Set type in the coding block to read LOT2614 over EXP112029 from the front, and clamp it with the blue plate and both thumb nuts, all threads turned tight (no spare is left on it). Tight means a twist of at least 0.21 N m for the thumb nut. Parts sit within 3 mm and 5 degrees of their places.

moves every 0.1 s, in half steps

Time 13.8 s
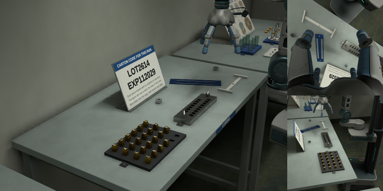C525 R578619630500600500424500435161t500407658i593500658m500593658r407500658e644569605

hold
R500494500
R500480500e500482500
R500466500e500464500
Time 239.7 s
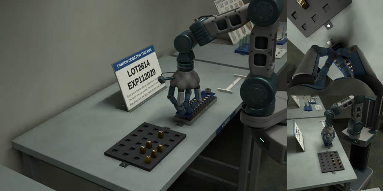C525 R535660567500600500547500588019t500480656i519500657m500518657r481500657e593561538

R501500498500610500500
R501500498500610500500
R501500498500610500500
R501500498500610500500i459501469r544501466
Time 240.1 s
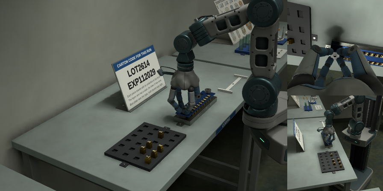C525 R535660567500600500596500528019t500480656i519500657m500518657r481500657e592561538

R501500498500602500500
R500500500500566500500i459501469r544501466
Ri459501469r544501466
Ri459501469r544501466
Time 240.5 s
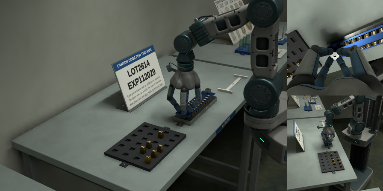C525 R535660567500600500598500479019t500480656i519500657m500518657r481500657e592561537

Ri459501469r544501466
Rt500521488i467501478m500469479r535501476
R500498500t500508497i488501495m500489495r513501494
R500496500t500499500i501500500m500501500r499500500
Rt500497500i503500500m500503500r497500500
R500498500500492500500t500495499i505500499m500505499r495500499
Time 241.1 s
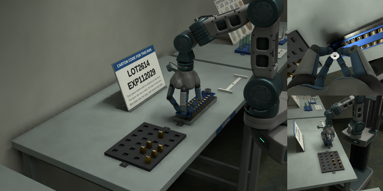C525 R535659567500600500598500479024t500478657i521500658m500521657r479500658e592561537

R500498500500456500500t500491500i509500499m500510499r490500499
R500496500500416500500m500509500
R500498500500394500500t500496501i506500501r494500500
R500500500500390500500i502500501
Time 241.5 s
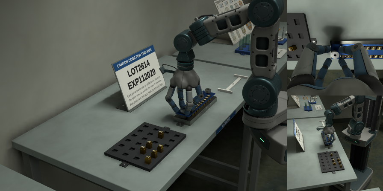C525 R535659567500600500595500530041t500469657i529500657m500529657r470500657e593561538

R500500500500390500500
R500500500500390500500
R500500500500390500500e501500498
R500500500500390500500
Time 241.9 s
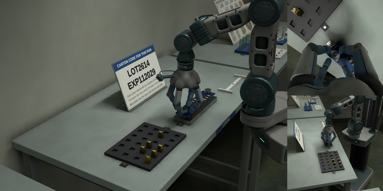C525 R535659567500600500545500590041t500470657i530500658m500530657r470500657e593561538

R500500500500390500500
R499500502500390500500
R500500500500390500500
R500500500500390500500
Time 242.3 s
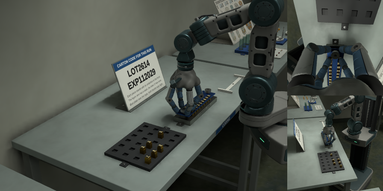C525 R535659566500600500466500594041t500470657i530500658m500530657r470500657e594561539

R500500500500390500500
R500500500500390500500
R500500500501392498500
R500500500501392498500
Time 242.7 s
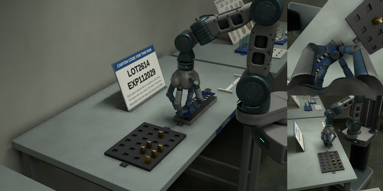C525 R535659566500600500409500541041t500470657i530500658m500530657r470500657e595561541

R499500502500390500500
R500500500500390500500e504500506
R500500500500390500500
R500500500500390500500
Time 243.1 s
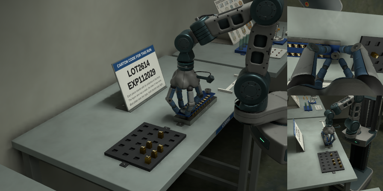C525 R535659566500600500407500463041t500470657i530500658m500530657r470500657e595561543

R499500502500390500500
R500500500500390500500
R501500498500390500500
R500502500500390500500
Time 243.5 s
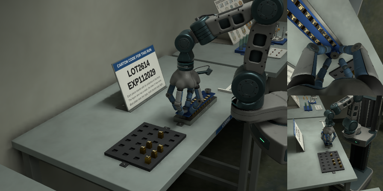C525 R535659566500600500463500407041t500470657i530500658m500530657r470500657e597562547

R500504500500390500500
R500504500502392501500t500505500i495500500m500496500r504500500e505502516
R500502500502392501500
R500500500500398500500t500505500i495500500r504500500
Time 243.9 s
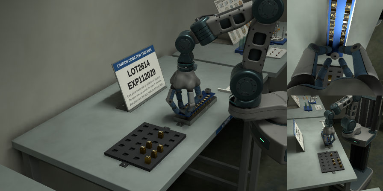C525 R535660566500600500541500409036t500473657i527500658m500528657r472500657e598562551

R501500503500434500500t500505500i495500500m500496500r505500500
Rt500505500i495500500m500496500
R501498498500496500500t500505500i495500500r504500500
Rt500503500i495500500m500496500r505500500
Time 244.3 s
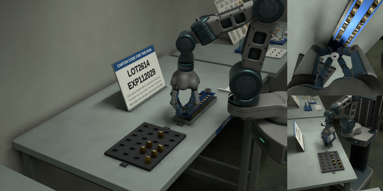C525 R535660567500600500566500425027t500478658i522500658m500524657r477500657e599562554

Rt500500499i495500500m500496501
R500500500500508500500i499500499r502500500
R500500500500546500500i500500499m500496500r499500499
R498502499500586500500i497500498m500499499r502500499
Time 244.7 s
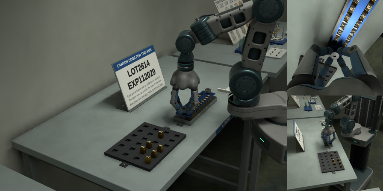C525 R535660567500600500555500417025t500478657i521500658m500521658r478500658e598562553

R498500499500606500500t500512495i480500491m500482491r519500491
R500500500500610500500t500522488i465500479m500468479r534500480
R500500500500610500500t500529482i456500467m500458468r542500469
R500500500500610500500e491498473
